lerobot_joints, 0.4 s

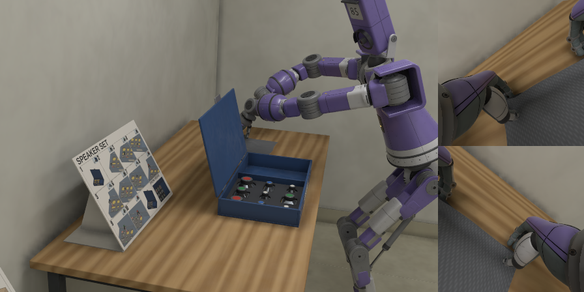R joints 111 55 -112 83 58 -42 61, 594 -336 21, -9 1 -100, 97 -21 -9, 26, tips 15 26 125, 21 68 126, 4 68 126, -12 68 122. L joints 98 -16 -86 30 50 -53 46, 635 -141 20, -9 1 -100, -98 20 9, 26, tips 15 -26 124, 21 -68 125, 4 -67 125, -13 -68 122. Torso joints 410. Base. Camera 648 2037 771, 2 -95 -32, -100 -4 4
{"right_j1.pos": 111.4, "right_j2.pos": 54.7, "right_j3.pos": -112.2, "right_j4.pos": 83.0, "right_j5.pos": 58.0, "right_j6.pos": -42.0, "right_j7.pos": 61.0, "right_grip.pos": 27, "right_thumb_x.pos": 15.4, "right_thumb_y.pos": 26.4, "right_thumb_z.pos": 124.9, "right_index_x.pos": 21.0, "right_index_y.pos": 67.6, "right_index_z.pos": 125.5, "right_middle_x.pos": 4.0, "right_middle_y.pos": 67.6, "right_middle_z.pos": 125.5, "right_ring_x.pos": -12.3, "right_ring_y.pos": 67.8, "right_ring_z.pos": 121.9, "left_j1.pos": 97.6, "left_j2.pos": -15.8, "left_j3.pos": -86.3, "left_j4.pos": 30.5, "left_j5.pos": 49.5, "left_j6.pos": -53.3, "left_j7.pos": 45.5, "left_grip.pos": 27, "left_thumb_x.pos": 15.0, "left_thumb_y.pos": -26.4, "left_thumb_z.pos": 124.5, "left_index_x.pos": 21.1, "left_index_y.pos": -67.6, "left_index_z.pos": 125.1, "left_middle_x.pos": 4.2, "left_middle_y.pos": -67.2, "left_middle_z.pos": 125.3, "left_ring_x.pos": -13.0, "left_ring_y.pos": -67.7, "left_ring_z.pos": 121.8, "t1.pos": 409.9, "forward.pos": 0.0, "left.pos": 0.0, "turn_left.pos": 0.0}

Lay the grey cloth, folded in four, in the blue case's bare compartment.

{"right_j1.pos": 117.0, "right_j2.pos": 55.7, "right_j3.pos": -113.3, "right_j4.pos": 84.9, "right_j5.pos": 62.5, "right_j6.pos": -44.7, "right_j7.pos": 57.4, "right_grip.pos": 27, "right_thumb_x.pos": 15.4, "right_thumb_y.pos": 25.5, "right_thumb_z.pos": 124.9, "right_index_x.pos": 21.0, "right_index_y.pos": 67.5, "right_index_z.pos": 125.5, "right_middle_x.pos": 4.1, "right_middle_y.pos": 67.3, "right_middle_z.pos": 125.8, "right_ring_x.pos": -12.3, "right_ring_y.pos": 68.8, "right_ring_z.pos": 121.9, "left_j1.pos": 101.1, "left_j2.pos": -14.1, "left_j3.pos": -84.7, "left_j4.pos": 35.1, "left_j5.pos": 50.8, "left_j6.pos": -57.7, "left_j7.pos": 45.3, "left_grip.pos": 28, "left_thumb_x.pos": 15.0, "left_thumb_y.pos": -24.9, "left_thumb_z.pos": 124.5, "left_index_x.pos": 20.5, "left_index_y.pos": -68.4, "left_index_z.pos": 124.7, "left_middle_x.pos": 4.2, "left_middle_y.pos": -68.7, "left_middle_z.pos": 125.3, "left_ring_x.pos": -12.5, "left_ring_y.pos": -69.2, "left_ring_z.pos": 121.7, "t1.pos": 409.4, "forward.pos": 0.2, "left.pos": 0.1, "turn_left.pos": 0.0}
